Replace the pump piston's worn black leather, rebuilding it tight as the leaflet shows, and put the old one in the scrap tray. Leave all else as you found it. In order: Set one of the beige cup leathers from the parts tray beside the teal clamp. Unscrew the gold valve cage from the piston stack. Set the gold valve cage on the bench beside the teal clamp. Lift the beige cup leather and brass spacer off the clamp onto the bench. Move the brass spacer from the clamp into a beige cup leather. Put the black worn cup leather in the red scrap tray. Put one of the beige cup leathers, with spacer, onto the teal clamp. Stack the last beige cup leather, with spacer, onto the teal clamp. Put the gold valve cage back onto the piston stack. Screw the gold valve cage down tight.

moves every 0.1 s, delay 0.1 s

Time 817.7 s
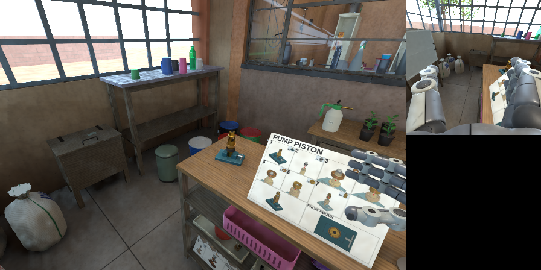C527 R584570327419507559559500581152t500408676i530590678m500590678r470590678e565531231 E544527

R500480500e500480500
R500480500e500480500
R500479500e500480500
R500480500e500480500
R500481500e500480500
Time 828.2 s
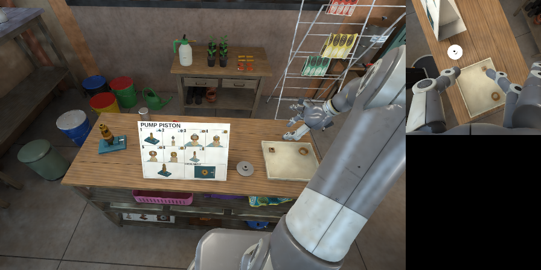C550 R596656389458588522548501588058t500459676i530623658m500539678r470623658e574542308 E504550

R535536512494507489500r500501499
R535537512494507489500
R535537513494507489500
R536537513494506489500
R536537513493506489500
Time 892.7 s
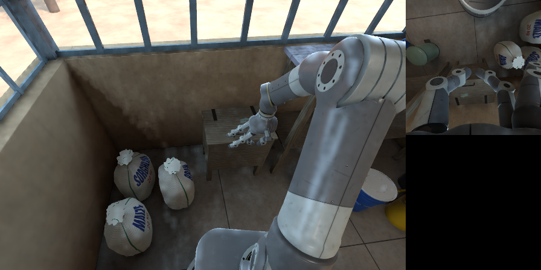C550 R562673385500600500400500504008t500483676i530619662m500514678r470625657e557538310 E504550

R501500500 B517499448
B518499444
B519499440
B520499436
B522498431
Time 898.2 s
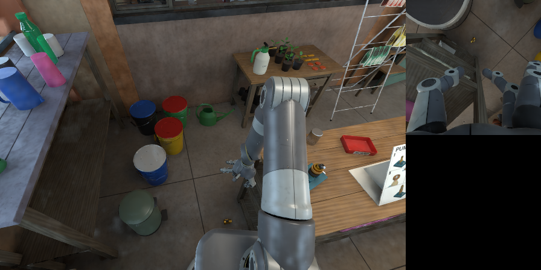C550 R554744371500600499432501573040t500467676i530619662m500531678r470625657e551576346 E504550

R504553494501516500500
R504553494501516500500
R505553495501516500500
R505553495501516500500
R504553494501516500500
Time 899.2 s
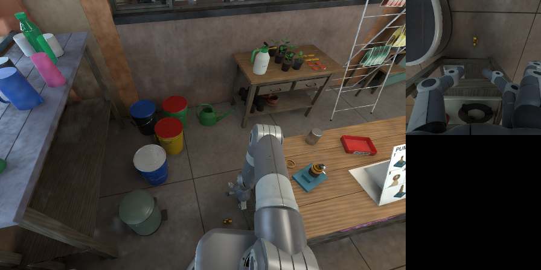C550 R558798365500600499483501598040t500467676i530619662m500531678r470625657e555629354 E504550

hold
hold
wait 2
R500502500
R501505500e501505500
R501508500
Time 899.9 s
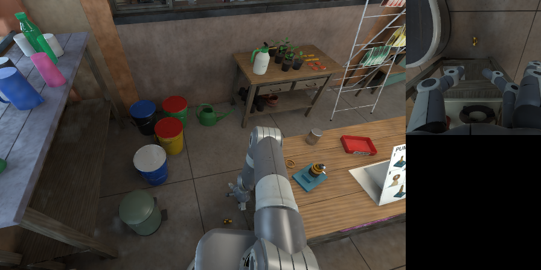C550 R558800365500600500484500599040t500467676i530619662m500531678r470625657e556632354 E504550

R500510500e501510500
R500513501e500514500
R500517500e500517500
R500520500e500520500
R500523499e500523500
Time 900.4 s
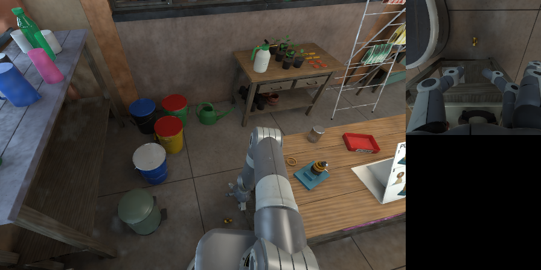C550 R558800365500600500484500599040t500467676i530619662m500531678r470625657e556632354 E504550

R500525500e500525500
R500524500e500524500
R500524499e500524500
R500523500e500523500
R500521500e500521500
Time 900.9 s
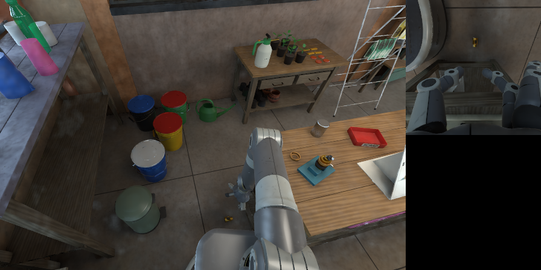C550 R558801365500600500484500599040t500467676i530619662m500531678r470625657e556633354 E504550

R500520500e500520500
R500520500e500521500
R500520500e500520500
R500520500e500520500
R500519500e501519500
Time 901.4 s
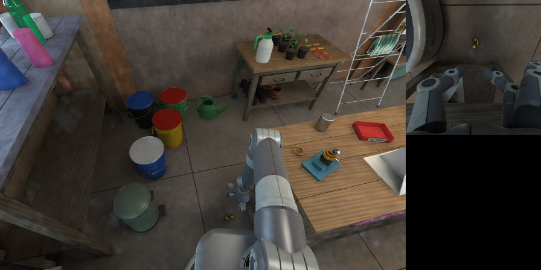C550 R558801365500600500484500599040t500467676i530619662m500531678r470625657e556634354 E504550

R500519500e501519500
R500520500e500520500
R500520499e500520500
R500520500e500520500
R500519500e500519500
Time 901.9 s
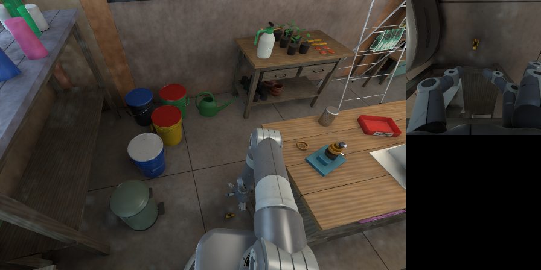C550 R558801365500600500484500599040t500467676i530619662m500531678r470625657e556633354 E504550

R500519500e500519500
R500519500e500519500
R500519500e500519500
R500519500e500519500
R500519500e500519500
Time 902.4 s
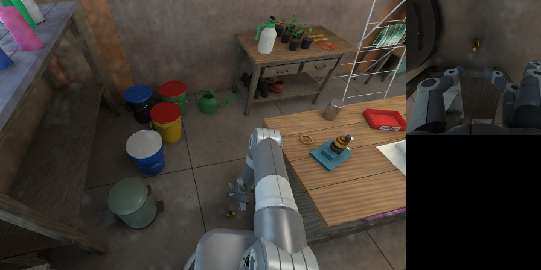C550 R558801365500600500484500599040t500467676i530619662m500531678r470625657e556634354 E504550

R500519500e500519500
R500519500e500519500
R500518500e500518500
R500518500e500518500
R500518500e500518500
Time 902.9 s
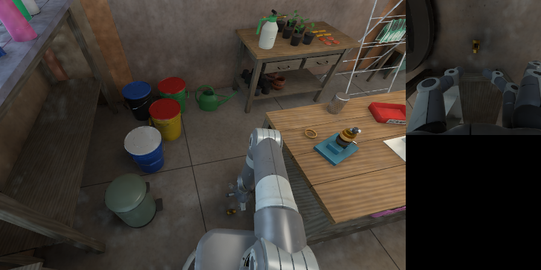C550 R558801365500600500484500599040t500467676i530619662m500531678r470625657e556634354 E504550

R500518500e500518500
R500517500e500517500
R500517500e500517500
R500518500e500518500
R500519500e500519500
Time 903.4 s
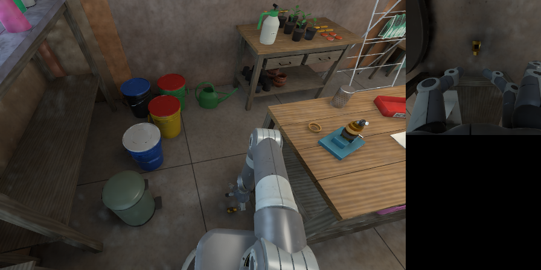C550 R558801365500600500484500599040t500467676i530619662m500531678r470625657e556634354 E504550

R500519500e500519500
R500518500e500518500
R500518500e500518500
R500518500e500518500
R500518500e500518500
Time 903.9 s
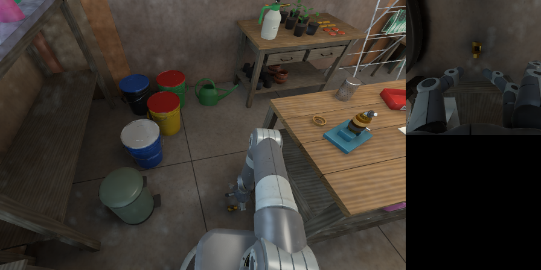C550 R558801365500600500484500599040t500467676i530619662m500531678r470625657e556634354 E504550

R500517500e500517500
R500517500e500517500
R500517500e500517500
R500516500e501516500
R500513500e501513501
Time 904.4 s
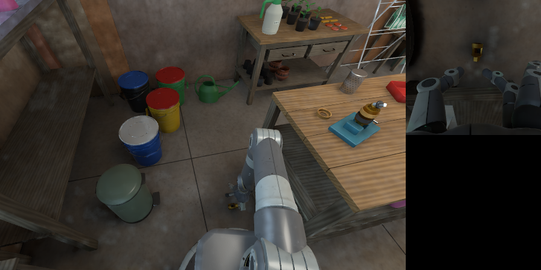C550 R558801365500600500484500599040t500467676i530619662m500531678r470625657e556634354 E504550

R500510500e501510501
R500506499e501505500
R500503501e500503500
Re499502500
R500501500
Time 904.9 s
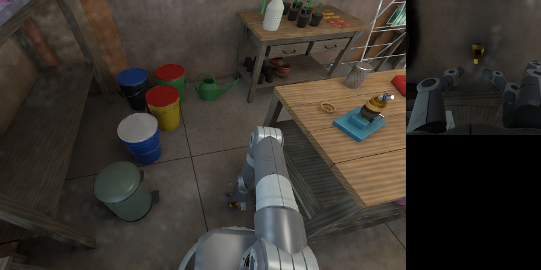C550 R558799365500600500484500599040t500467676i530619662m500531678r470625657e556632354 E504550

hold
hold
R500502501t500501500m500499500
R503506506t500502499i500505495m500497499r500499501
R506512511t500503499i500503498m500495499r500496503
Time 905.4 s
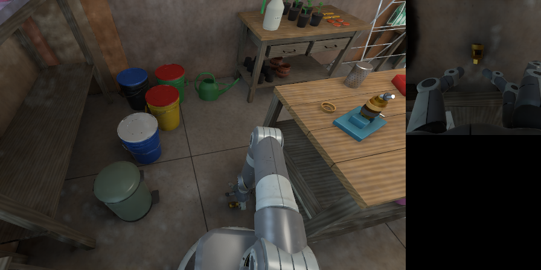C550 R558800365500600500484500599040t500468676i530619662m500530678r470625657e556632354 E504550

R505520508t500501500i500506495m500498500r500499500
R502526502t500502500i500503497m500497500r500498501
R500528500t500501500i500503497m500499500r500503498
R500528500i500502498m500501500
R500528499
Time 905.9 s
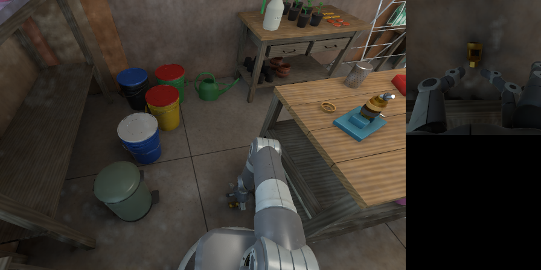C550 R560812368500600499484501599033t500470675i530623658m500526677r470624658e558644351 E504550

R500526500
R500519500
R500512500
R500506500
hold
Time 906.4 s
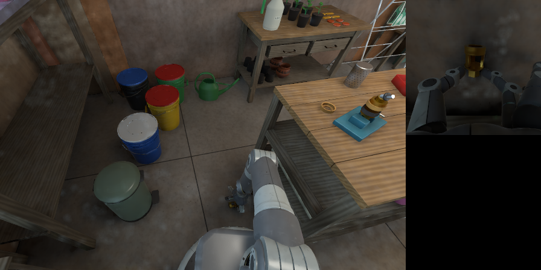C550 R560823368500600500484500599035t500470675i530624657m500528678r470625657e557657347 E504550

hold
R500500500t500503500m500497500
Rt500511500m500489500
hold
Rm500494500
Rt500500499i500498502m500498498r500498501
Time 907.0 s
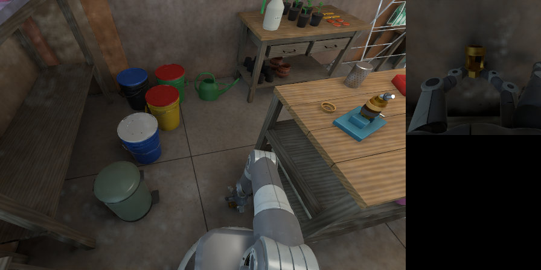C550 R560823368500600500484500599021t500477676i530624657m500521678r470625657e557657347 E504550

Ri500493505m500497498r500496504
Ri500493506r500493505
Rt500504499i500493506m500495499r500492506
Ri500493505r500493506
Ri500496503r500494504
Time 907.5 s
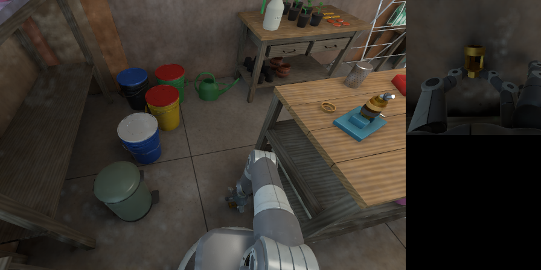C550 R560823368500600500484500599022t500476675i530618663m500521677r470617663e557658347 E504550

Rr500495503
Ri500498501r500499500
R499498500r500499500
R499497500
R498495500
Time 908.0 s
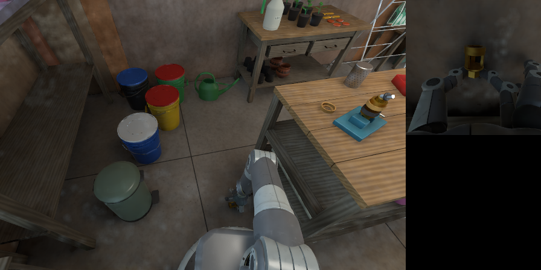C550 R560823368500600500484500599021t500477675i530611667m500521678r470611667e557657347 E504550

R496493499
R495491499
R494491499
R493491499
R492491499
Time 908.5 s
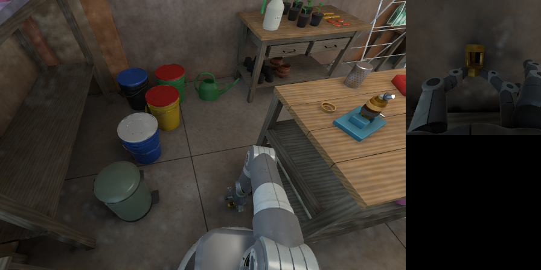C550 R557819368500600500484500599021t500477675i530611667m500521678r470610667e555653349 E504550

R491492498
R490493498
R490494499
R492495499
R495497499
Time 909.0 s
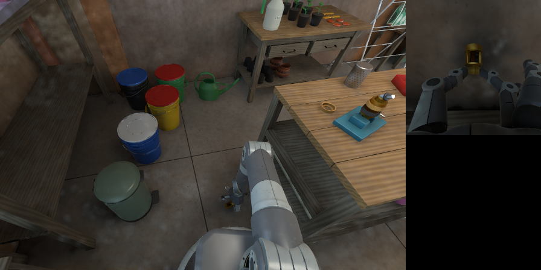C550 R553815367500600500484500599021t500477675i530611667m500521678r470610667e551648351 E504550

hold
hold
R500501499
hold
R499501499t500502500m500496499r500501500
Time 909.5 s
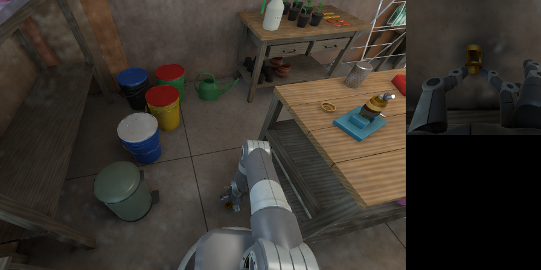C550 R551814367500600500484500599021t500477675i530611667m500521678r470610667e550647351 E504550

R498502499i500501499r500502500
R496501499i500502499r500502499
R494499499r500501499
R492498498i500502499m500497499r500501499
R491498497i500501499r500502499
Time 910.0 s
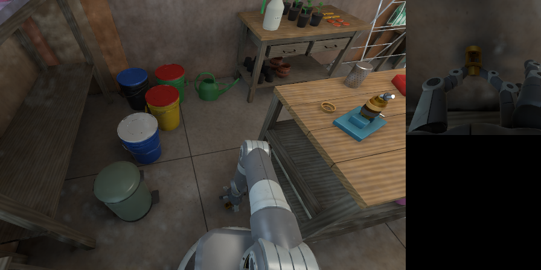C550 R550814366500600500484500599021t500477676i530613666m500521678r470612667e549647352 E504550

R489498497i500501499r500502499
R489499498
R489500498i500501499
R489501498
R490502498
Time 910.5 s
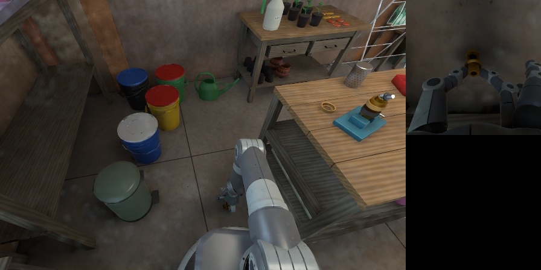C550 R544813365500600500484500599021t500477676i530614665m500521678r470615665e544646352 E504550

R491502498
R492502499
R493501499i500501500r500501499
hold
hold
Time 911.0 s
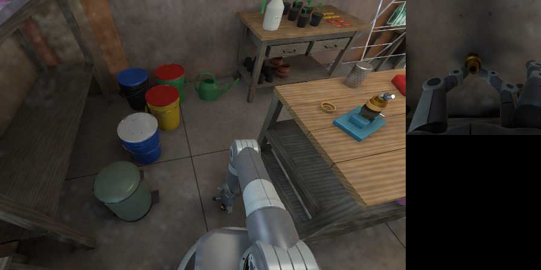C550 R539814364500600500484500599019t500477676i530615665m500520677r470615665e539647352 E504550

hold
Rt500501500m500499500
Rt500499500m500499500
Rt500498500m500502500
Rt500497500m500503500
Rt500496500m500505500
Rt500494500i500503497m500505500r500503498
Ri500506495m500504500r500506496
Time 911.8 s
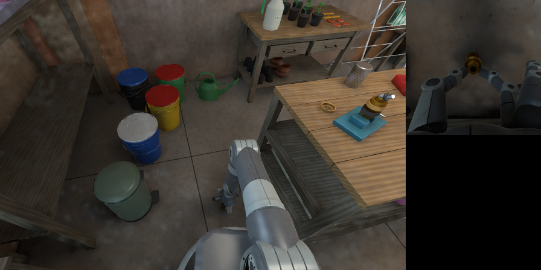C550 R539814364500600500484500599025t500475676i530615665m500523678r470615664e539647352 E504550

Ri500507494r500506495
Ri500506495r500505496
Rr500504496
R498499500i500502498m500501500
R495498499500499500500r500505496
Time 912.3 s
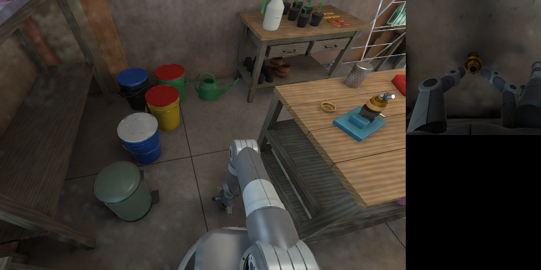C550 R539814364500600500484500599034t500470676i530623658m500527678r470621660e539647352 E504550

R494498498500498500500i500501499
R495499498r500503497
R496499499500499500500
R497499499
R498499500500499501500
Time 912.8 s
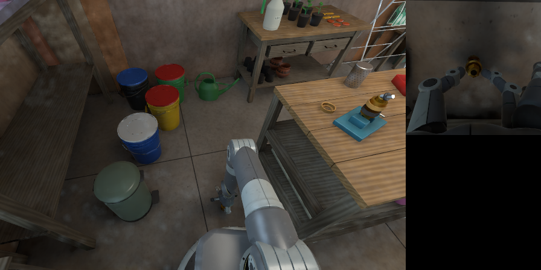C550 R537813363500600500482500598034t500470676i530624657m500528678r470624657e537646352 E504550

R499500500
R500500500500500500500
hold
Rt500509500m500492500
Rt500512500m500489500
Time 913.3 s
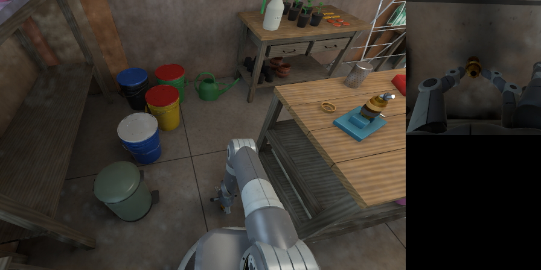C550 R536813363500600500481500598034t500470676i530624657m500528678r470624657e537646352 E504550

Rt500512500m500489500
Rt500507498i500498502m500490497r500498502
Rt500516492i500494505m500474487r500493506
Rt500526486i500493506m500459476r500493506
Rt500528485i500492506m500457474r500492506
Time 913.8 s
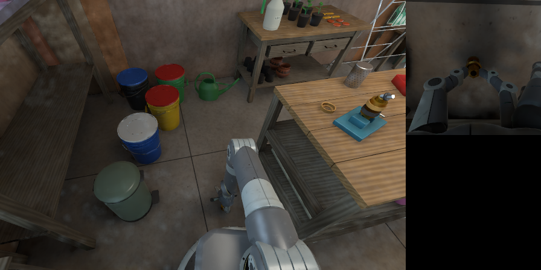C550 R536813363500600500481500598019t500478676i530622659m500520678r470622659e537646352 E504550

Rt500529486i500492506m500455474r500492506
Ri500492506r500492506
Ri500492505r500492505
Ri500492505r500492505
R500495499i500492505r500492505
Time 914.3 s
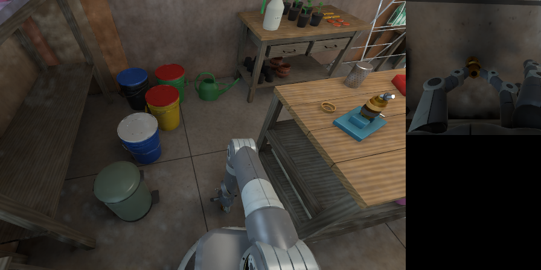C550 R536813363500600500481500598017t500480675i530610668m500520678r470610669e537646352 E504550

R500486500500501500500i500492505r500492505
R500474504500504502500i500491504r500493503
R500461505499507503500
R500452506499509504500t500527487i500495502r500497501
R499448508499510505500r500497501
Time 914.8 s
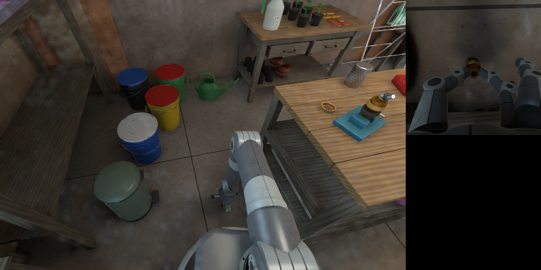C550 R536802364497600500487499599017t500480675i530597675m500520678r470598675e540635355 E504550

R499448508499511506500
R499447509499512505500
R499447509499511505500
R499447510500511506500
R500448510500511506500
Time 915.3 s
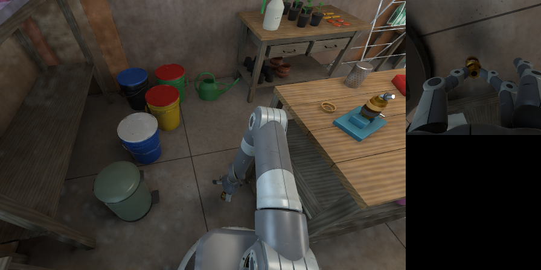C550 R535773368488599501508499600017t500480675i530595676m500520678r470595676e554607354 E504550

R499448511500511505500
R498448511501511505500
R499449511501511505500
R499449512501511506500
R498449514501511506500
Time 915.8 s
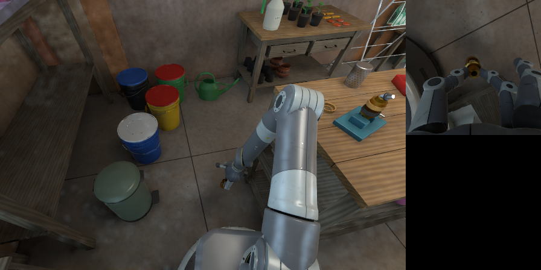C550 R534744374480598507529499596017t500480675i530595676m500520678r470595676e564582346 E504550

R498449514501511505500
R497449514502511505500
R497449514502511505500
R498450515502511505500
R497450516502510505500
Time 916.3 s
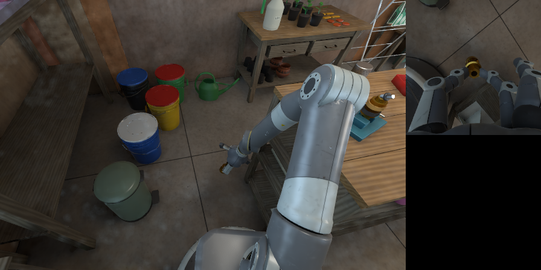C550 R533716382473595516549499587017t500480675i530595676m500520678r470595676e569561332 E504550

R498450516503510505500
R497450516503511504500
R497450516503511504500
R497450517503511504500
R497450517504511504500
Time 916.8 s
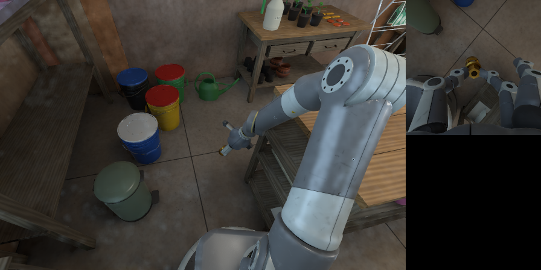C550 R531688391471592527567499575017t500480675i530595676m500520678r470595676e566544316 E504550

R495450517504510504500m500454473
R497450516504510504500
R497450516504511503500
R496450516504511503500
R496451516504511503500
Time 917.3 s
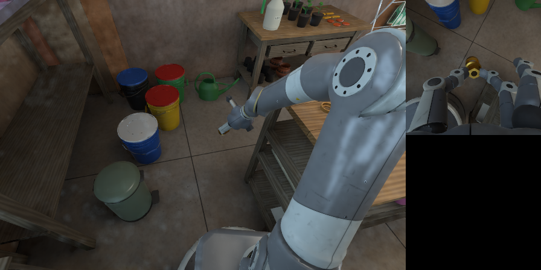C550 R529660401472587540581500559017t500480675i530595676m500520678r470595676e557533301 E504550

R498453516504511503500
R497461513504508502500
R497472509503505501500
R499484505502503501500
R500493502
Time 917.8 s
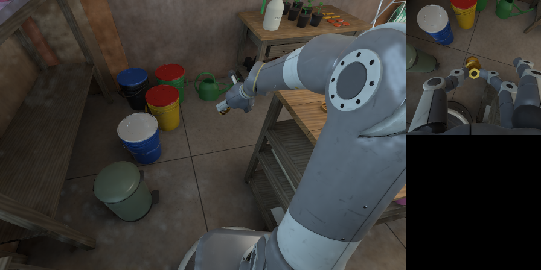C550 R528638408476583550590500544017t500480675i530595676m500520678r470595676e549527290 E504550

hold
R500500500500500500500
hold
R500499500
R500498500
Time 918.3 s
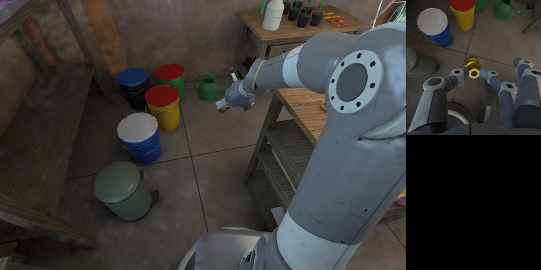C550 R528636409476583551590500543017t500480675i530595676m500520678r470595676e548527290 E504550

R500496500
R500493500e501493500
R500489500e501488500
R500487500e501486500
R500485499e500484500
